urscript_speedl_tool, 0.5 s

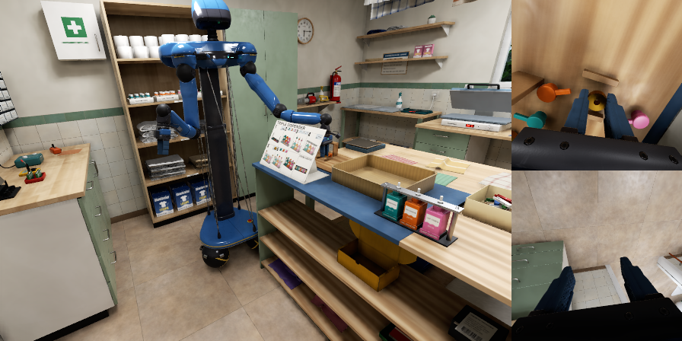R -524 374 1295, -9 95 -31, 65 -18 -74, 69. L 414 514 1535, 1 100 -1, -79 0 -62, 26. Base. Camera 555, -2 36 93, 100 5 0

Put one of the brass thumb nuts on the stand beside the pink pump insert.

speedl(in_tool([0.000, 0.000, 0.000, 0.00, 0.00, 0.00]), a=5) # right
rq_move(69) # right
speedl(in_tool([-0.052, -0.016, -0.206, 0.17, 0.39, -0.03]), a=5) # left
rq_move(254) # left
set_base([0.000, 0.000, 0.000])
